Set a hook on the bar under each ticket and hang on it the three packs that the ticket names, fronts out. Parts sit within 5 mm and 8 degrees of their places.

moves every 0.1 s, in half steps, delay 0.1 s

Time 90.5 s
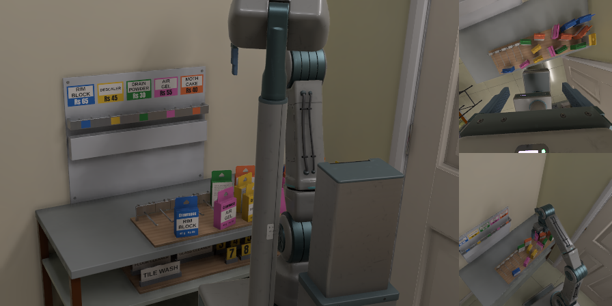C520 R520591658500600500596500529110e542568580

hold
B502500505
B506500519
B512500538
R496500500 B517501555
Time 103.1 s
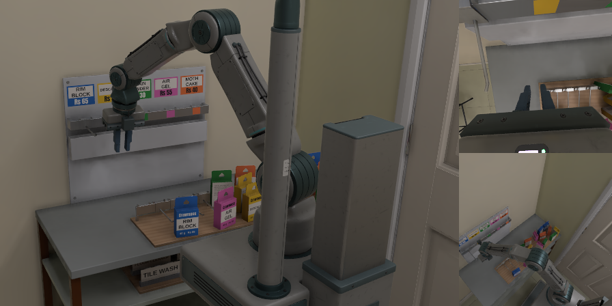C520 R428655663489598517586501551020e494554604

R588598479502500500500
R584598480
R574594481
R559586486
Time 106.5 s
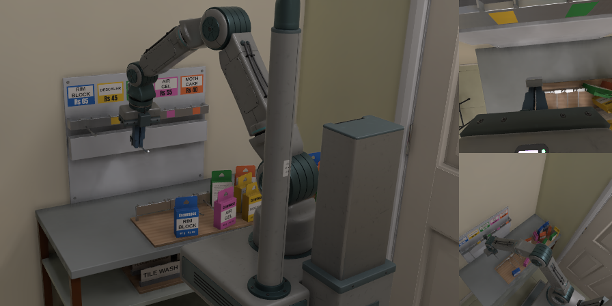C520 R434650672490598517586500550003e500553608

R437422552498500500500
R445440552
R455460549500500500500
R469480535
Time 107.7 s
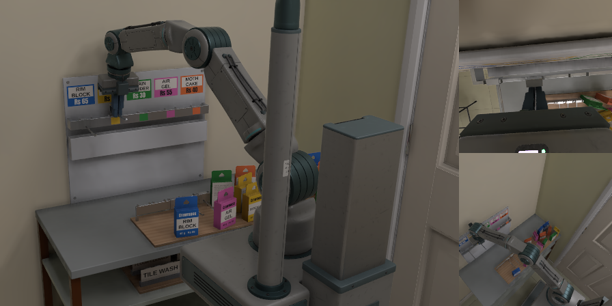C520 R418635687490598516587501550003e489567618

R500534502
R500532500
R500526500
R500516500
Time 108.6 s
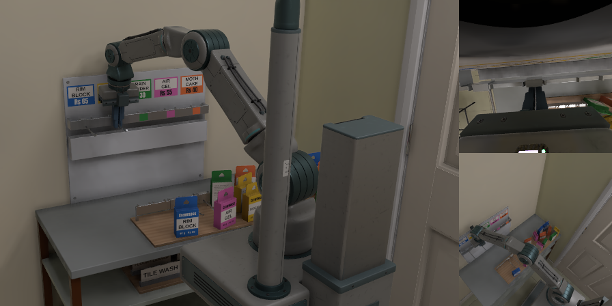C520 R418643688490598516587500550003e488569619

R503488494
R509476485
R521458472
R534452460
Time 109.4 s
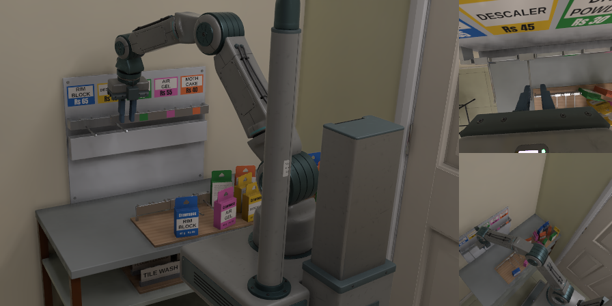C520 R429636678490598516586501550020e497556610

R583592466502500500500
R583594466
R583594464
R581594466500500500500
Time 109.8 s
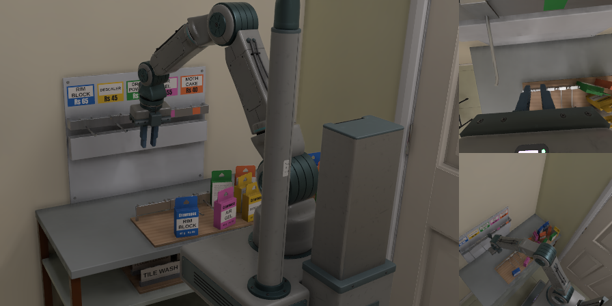C520 R446654671490598518586500550020e504550606

R573600471
R564604474
R546604479500500500500
R531594487
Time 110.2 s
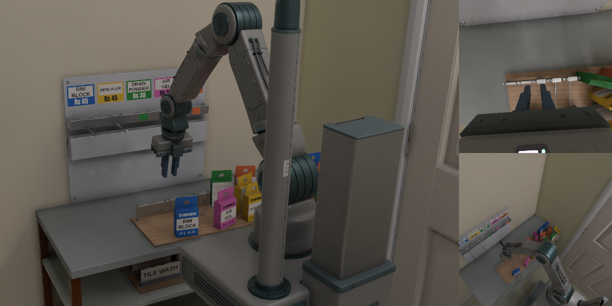C520 R461675664489598518586500550020e506551609

R517570492
R508544497
R502520500
R500506500
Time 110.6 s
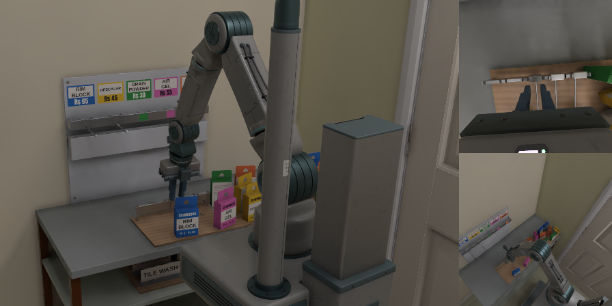C520 R466690662489598518586500550020e501557616

hold
hold
R500512500
R500526500
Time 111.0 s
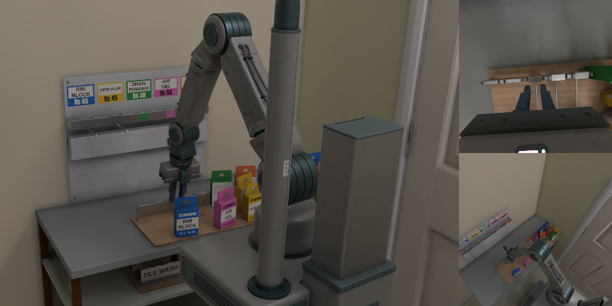C520 R466691662489598518586500550020e501558616

R500538500
R500540500
R500530500
R500514500502500500480
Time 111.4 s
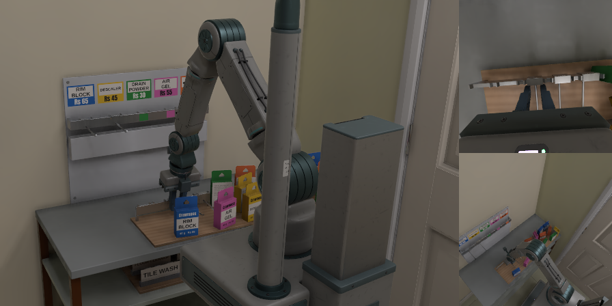C520 R466699662489598518586500550020e498562620

hold
R502500500
hold
R502498500
R500488500
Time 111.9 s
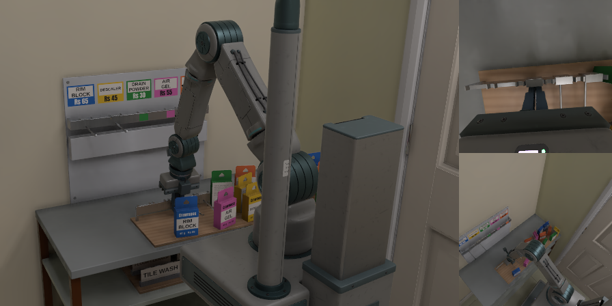C520 R465699663489598519586500550003e496563620

R500472500
R500442500
R500418502
R491400511
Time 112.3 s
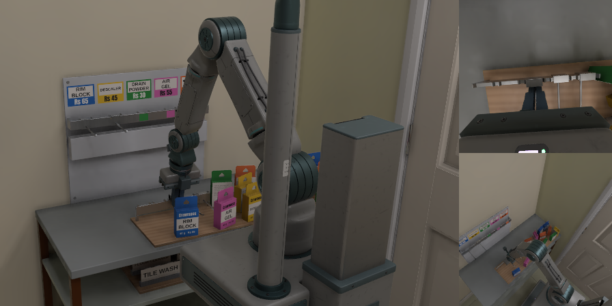C520 R466694663489598519586500550003e499559617

R480394524498500500500
R466396542
R457400556
R452404561498500500500
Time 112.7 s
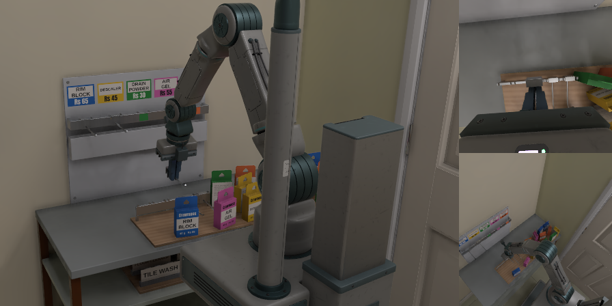C520 R462672667489598518586500550003e507551610

R452404563
R452406563498500498500
R450406563
R450412563
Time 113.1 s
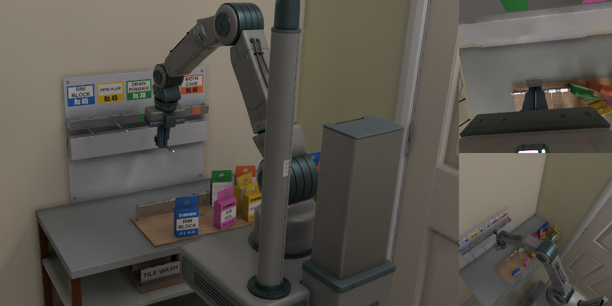C520 R452652680490598516586500550003e507551611

R454422563
R460440558
R463460552500500500500
R474482537
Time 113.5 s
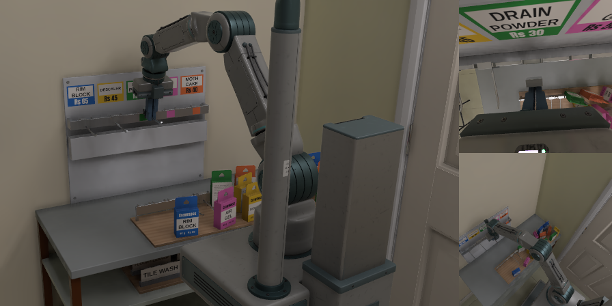C520 R442636693491598516586500550003e502557617

R484494526
hold
R498500504
hold
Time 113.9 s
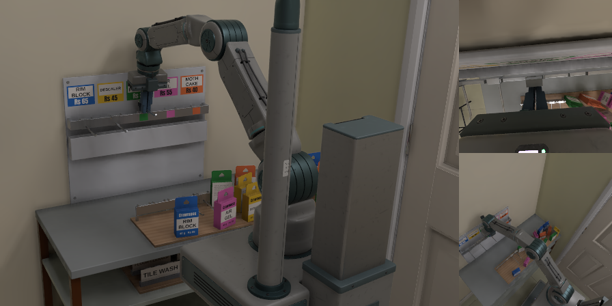C520 R438633699491598516586500550003e499563621

hold
R500508502
R500518504
R500530504
R500534502
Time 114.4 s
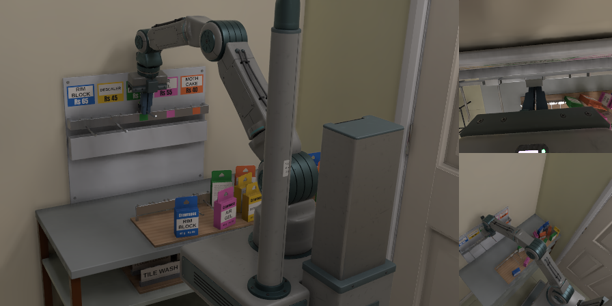C520 R438635699491598516586500550003e499563622

R500534500
R500528500
R500516500
R500504500
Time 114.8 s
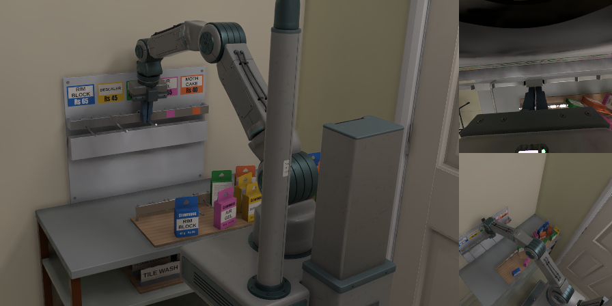C520 R438642699491598516586500550003e498564623

hold
hold
R500500500500500500517
R500500498500498500500
R505492489500492500500
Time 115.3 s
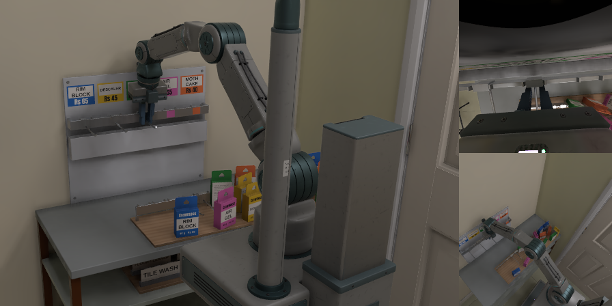C520 R438643699491598516586500550020e498565623

R512482479500482500500
R526470461500464500500
R541466448500442500540
R557478448500422502540
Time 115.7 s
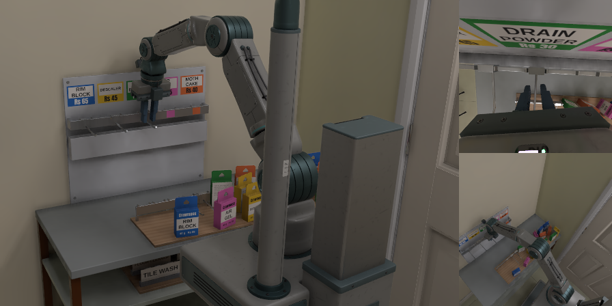C520 R442639693488598514575500566035e502560620

R566500457500408502520e582466494
R570526473500402502500
R569542485500400502500
R570550493498400502500
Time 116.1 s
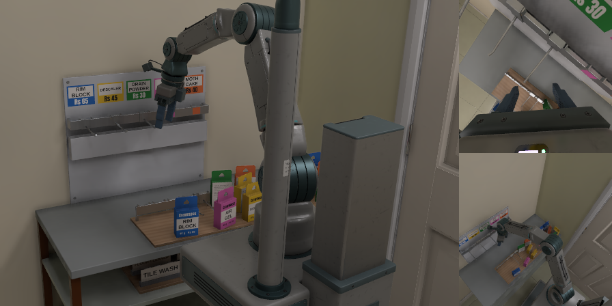C520 R455640686480598504520500598070e518552618

R572554495498398502500
R574556497498400504500
R574554497498400504500
R574554497498400502500
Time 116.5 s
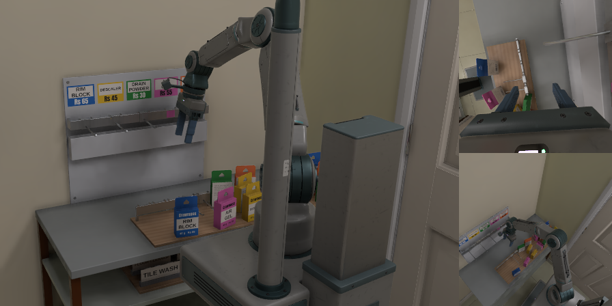C520 R470651685480597489450500587070e530556626

R574554497498400500500
R576554496496400500500
R576554498496402500500
R572550501496410500500
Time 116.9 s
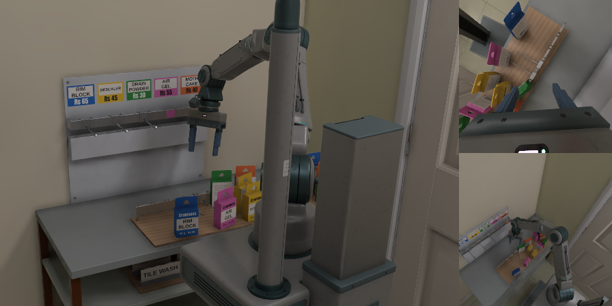C520 R486662684492597477405500532070e538564635

R562544500498420500500
R544530500498442500500
R526518499498464500500
R512508501500484500500
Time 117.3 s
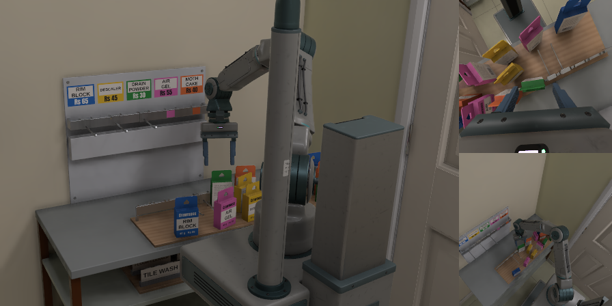C520 R497670685504597474402500482070e544570640

hold
hold
hold
R500516502
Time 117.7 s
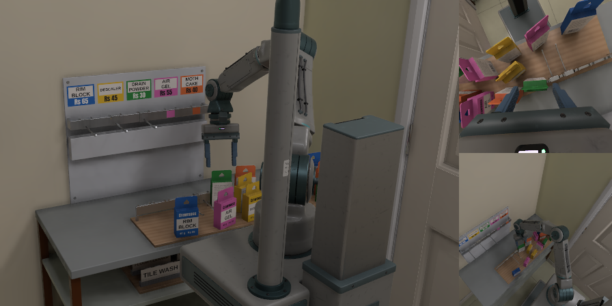C520 R498671685506597475402500478070e544570640

R502536504
R502560504
R500572502502500502500
R500562500
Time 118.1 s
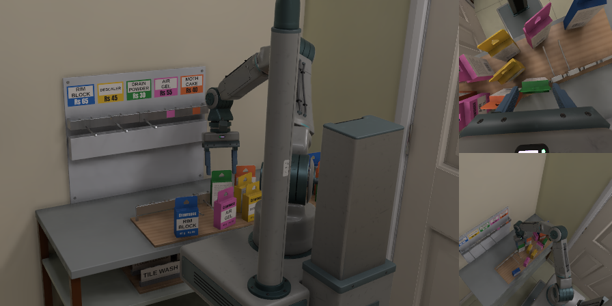C520 R499680685505597475402500478070e544574643

R500540500500500500497
R500518500500500500496
R500504500500500500497
R500500500
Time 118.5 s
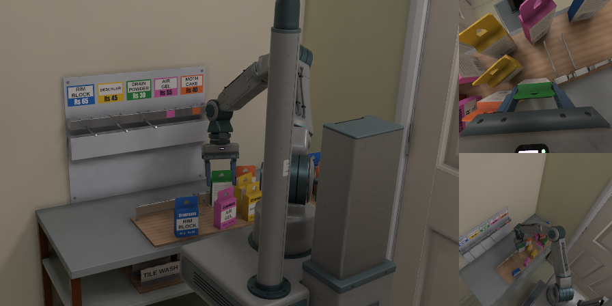C520 R499687685505597475402500478064e543579646

R500500500500500500497
hold
R500498500
R500488500
R500470500
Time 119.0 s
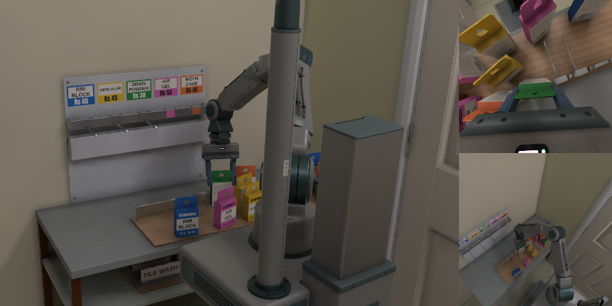C520 R499687685505597475402499478063e543578646

R500440500
R498414500500502500500
R492402499500512500500
R483406496500528500500
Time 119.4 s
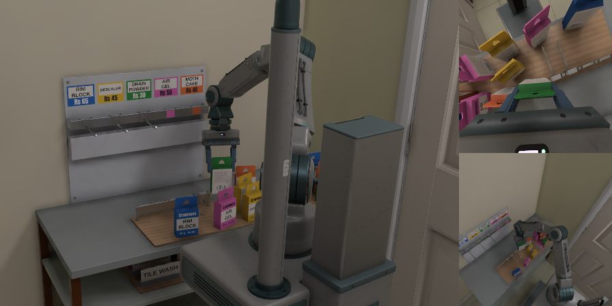C520 R498673686505597475402500480063e544573642

R465428491500554500500
R449452489500578500500
R439472490500592500500
R437478490500598500500
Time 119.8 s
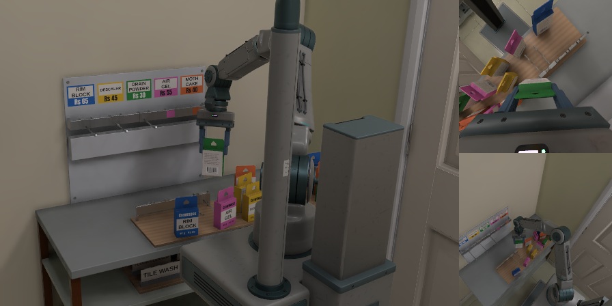C520 R490660684494597476403499523063e542564635

R437480492500600500500
R439482492498600500500
R439482492498600500500
R439482492500600500500
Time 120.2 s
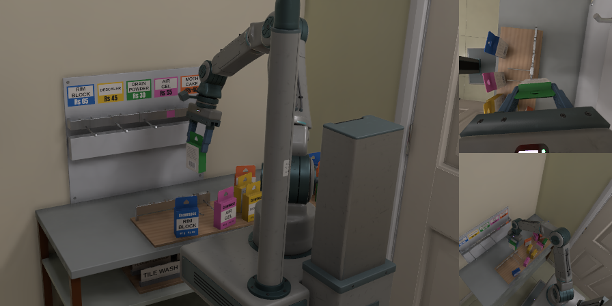C520 R477656682479597485442500581063e536558629

R439480494500598500500
R441480494500598500500
R445482495500600500500
R445482493500600500500
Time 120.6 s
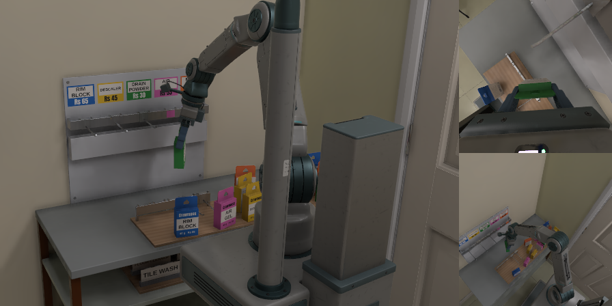C520 R465652681474597502509500600063e527551619

R447480495500596500500
R451482495500590500500
R459484494500578500500
R467488495500564500500
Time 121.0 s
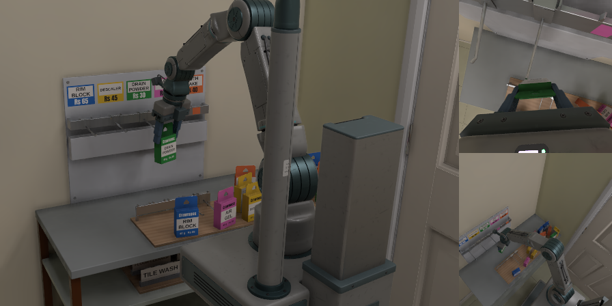C520 R454649679481597517569500573063e515548610

R480492498502544500500
R488496499502526500500
hold
hold
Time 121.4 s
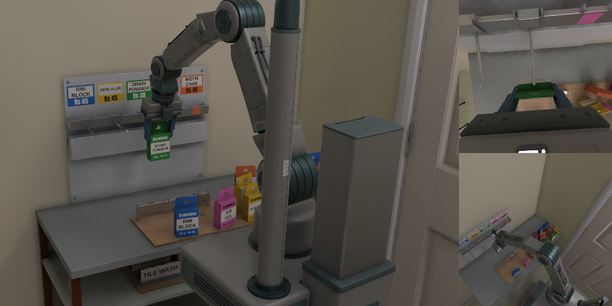C520 R450647678487596523586500551063e508548605

hold
R500498500
R498500500
R495504509
R490508519498502500500
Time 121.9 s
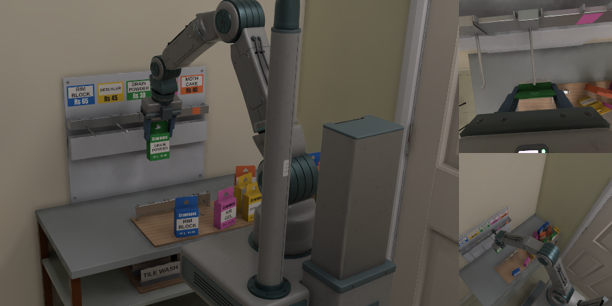C520 R450647679487596523586500551063e508548605

R485512528
R481512532500500500500
R479510536
R476506543
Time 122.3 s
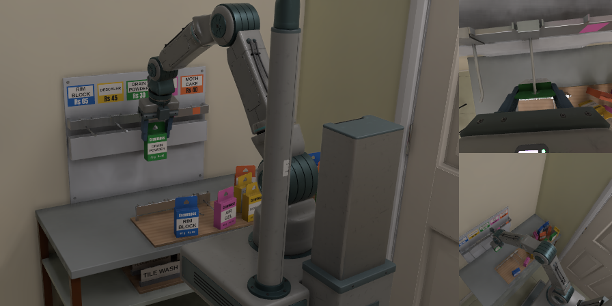C520 R447649684487597522587500550063e505552610

R473502549
R469500553
R473498547
R479500536
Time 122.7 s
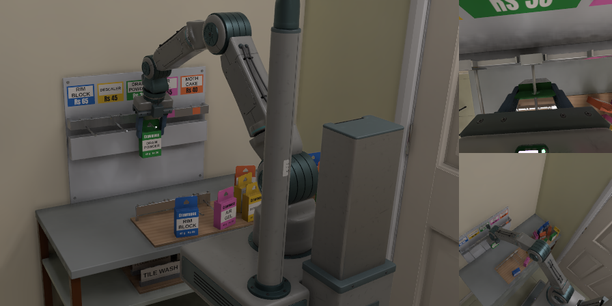C520 R441650693487597522586500550063e500558617

R488500523
R493502515
R497502506
hold
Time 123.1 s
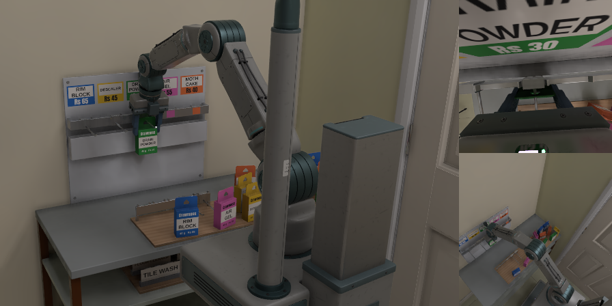C520 R438650699487597522586500550063e498563621

hold
R500500500500500500512
hold
hold
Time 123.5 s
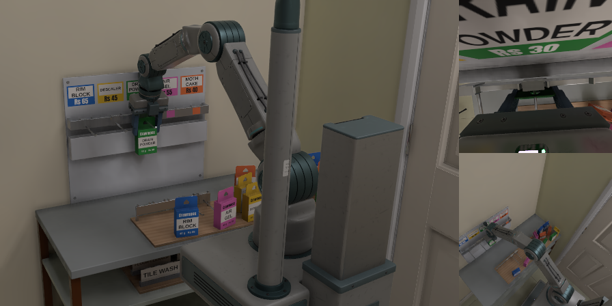C520 R438650699487597522586500550072e497563621

hold
R502498498
R505490491
R512478479
R522456460
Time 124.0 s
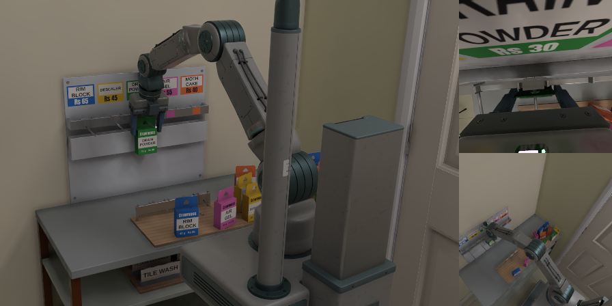C520 R438650699487597522586500550075e498563621

R532440443
R541434432
R547448427498500500497
R550488437
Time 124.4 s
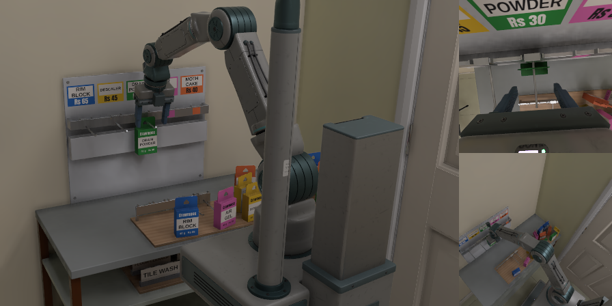C520 R445639688487596523586500550075e505552610

R553534450498500498497
R553580465
R552606473498500498497
R554618477496500498500
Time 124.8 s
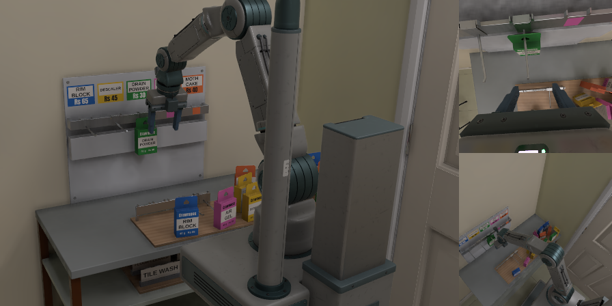C520 R455644677487597522586500550069e511546603

R552620479496500498497
R552620479
R552618479498500498497
R548608479
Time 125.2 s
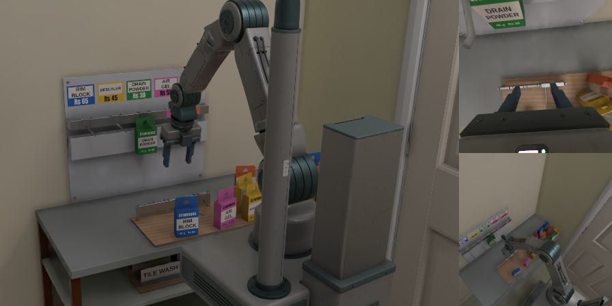C520 R466669673488597520586501551063e510550610

R542594482498500498497
R531568487
R519542492498502498497
R510518497
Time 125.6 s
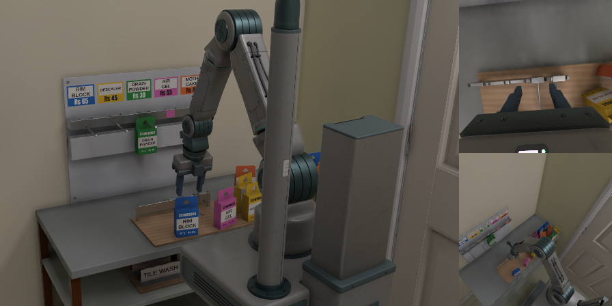C520 R475688669489598518586500550057e507556619

R502504498500500500497
hold
R500500500500500500497
R500500500
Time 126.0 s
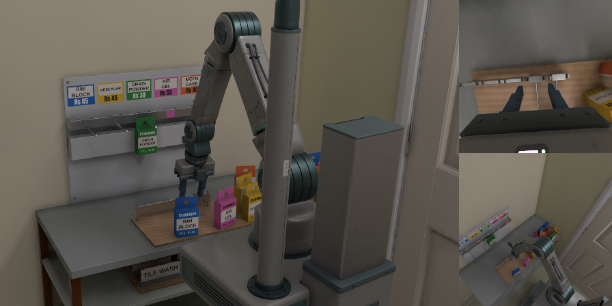C520 R476691668489598518587500550051e507557620

R500500500500500500497
hold
R500500500500500500497
hold
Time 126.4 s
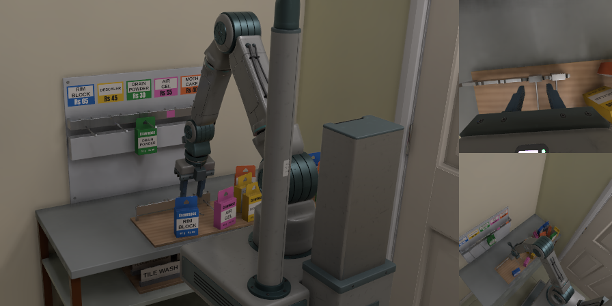C520 R476691668489598518587500550045e507557620

R500500500500500500497
hold
R500500500500500500497
hold
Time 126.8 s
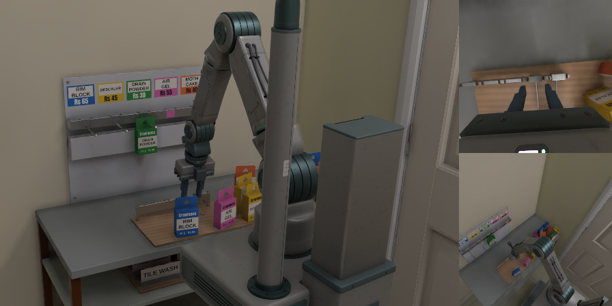C520 R476691668489598518587500550039e507557620

R500500500500500500497
hold
R500500500500500500497
hold
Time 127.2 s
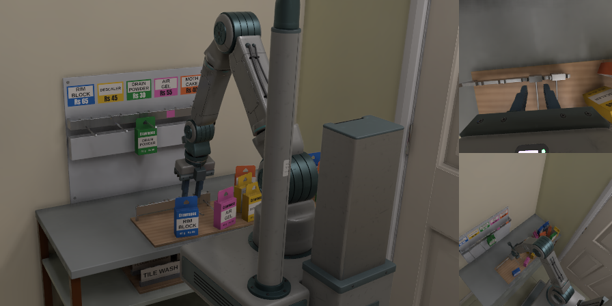C520 R476691668489598518587500550033e507557620

R500500500500500500497
hold
R500500500500500500497
hold
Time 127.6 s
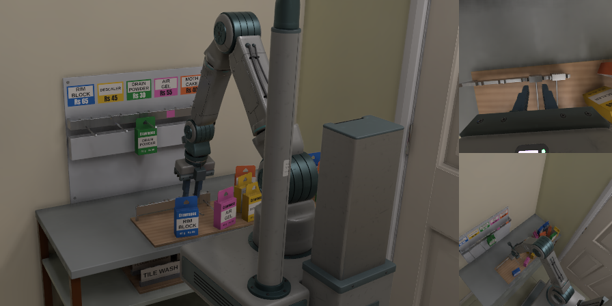C520 R476691668489598518587500550027e507557620

R502502500500500500496
R502512500
R502526502
R500538502
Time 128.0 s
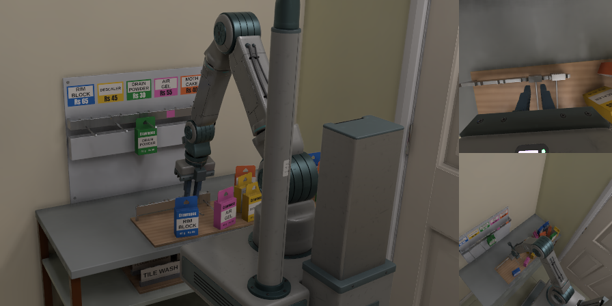C520 R476692668489598518587500550020e507558620

R500540502
R500528500
R500512500500500500480
hold
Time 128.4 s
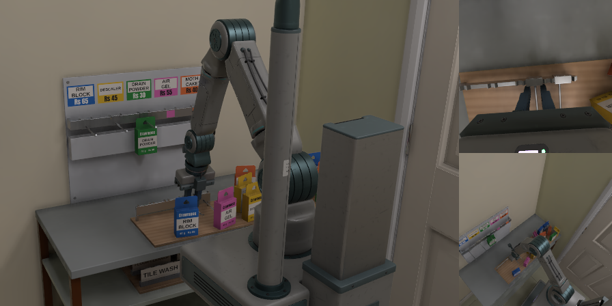C520 R476699669489598518587500550020e504563625

hold
hold
R500496500
R500486500
R500470500
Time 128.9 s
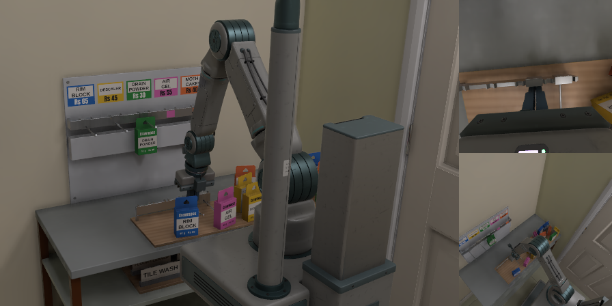C520 R476699669489598518587500550003e504563625

R500442500
R498416502
R493398515
R487394531
